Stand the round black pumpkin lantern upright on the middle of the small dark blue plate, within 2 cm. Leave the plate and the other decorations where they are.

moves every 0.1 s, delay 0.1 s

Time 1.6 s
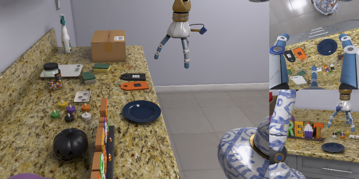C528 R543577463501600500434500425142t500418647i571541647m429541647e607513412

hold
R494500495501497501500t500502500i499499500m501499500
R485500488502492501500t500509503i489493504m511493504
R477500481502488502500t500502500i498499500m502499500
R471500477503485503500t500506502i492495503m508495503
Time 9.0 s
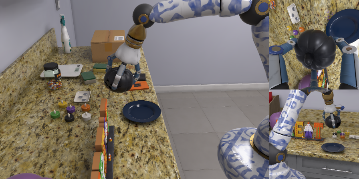C528 R487590436465593511570533437100t500442647i554530649m453526647e588521416

R537535513499506496500
R532533510499505497500
R528530507499505497500
R521523504500504498500
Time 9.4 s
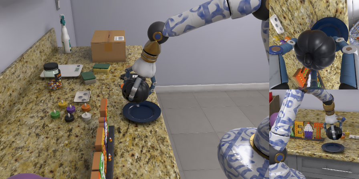C528 R503606441471595512565529430100t500442647i554530649m453526647e595518416

R514515502500503498500t500534495i464474494m535473489
R507506501
hold
hold
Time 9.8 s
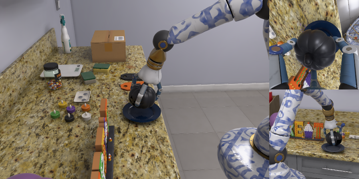C528 R508612442473595513563528428100t500442647i554530649m453526647e597517416

hold
R500508499
R500516498i465473494m534472489
R500517498e493503499
R500514499
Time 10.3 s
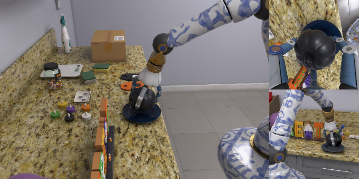C528 R508615442473596513563527428100t500442647i554530649m453526647e595518416

R500510499t500532495
R500507499
R500503499t500534495m533472489
hold
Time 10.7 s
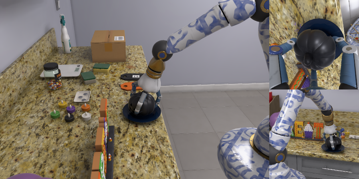C528 R508620441473595513563528428100t500440647i554528649m453525647e593519416

hold
R500503500t500518500i482487500m517486497
Rt500499500i500500501m501500500
Ri501500500m499500500
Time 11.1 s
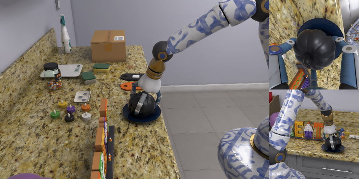C528 R508620441473595514563528428101t500439647i555528649m453524647e593519416

R500502501t500499500i501501500m499501500
Rt500499500i501501500m499500500
Rt500498500i502501500m499501500
Rt500494500i507505500m492505500
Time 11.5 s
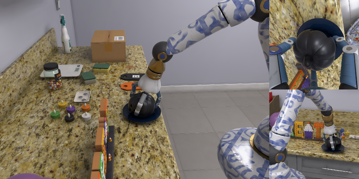C528 R508621441473595513563528428106t500437646i557529649m451526647e593519416

Rt500496500i507506499m490508500
Rt500498500i505506498m492506499
Rt500501500i501503498m497503499
R502494499t500495500i506505498m495504499
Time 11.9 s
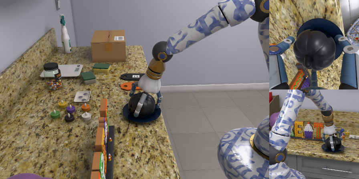C528 R508621441473595513563528428121t500433647i563535648m442533647e593519416

R504484498t500490500i508505499m491506500
R508473496t500486500m488508500
R511463494m491505500
R512459494i501501500
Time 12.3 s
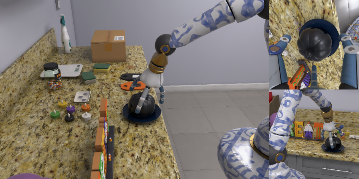C528 R511612440473595513563528428142t500421647i571540647m431540646e597517414

R512460494
R510465495
R508472496
R505482497
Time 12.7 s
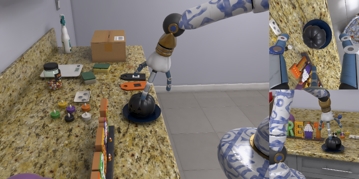C528 R515596438473595513563528428142t500418647i571541647m429541646e607513408

R502493499
hold
hold
R500499500
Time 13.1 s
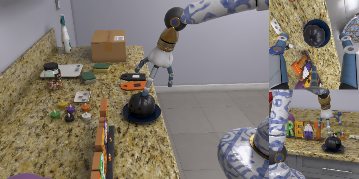C528 R516593437473595513563528428142t500418647i571541647m429541646e609512406

hold
hold
hold
hold
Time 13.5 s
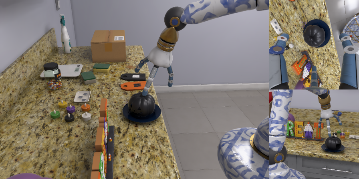C528 R516592437473595513563528428142t500418647i571541647m429541646e609512406

hold
hold
hold
hold
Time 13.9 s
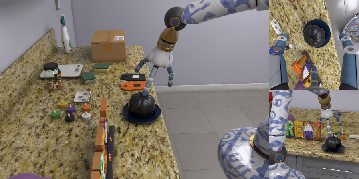C528 R516592437473595513563528428142t500418647i571541647m429541646e609512406

done
